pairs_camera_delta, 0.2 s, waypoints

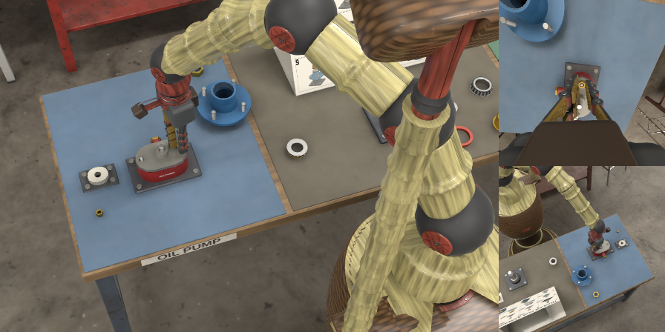R -156 -52 1737, -1 54 84, 47 74 -48, 13. Camera 1517, 1 -54 -84

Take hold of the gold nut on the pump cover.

position x=+0 y=+0 z=+0 rotation rx=-0.2 ry=+16.0 rz=+24.7 grip=-5
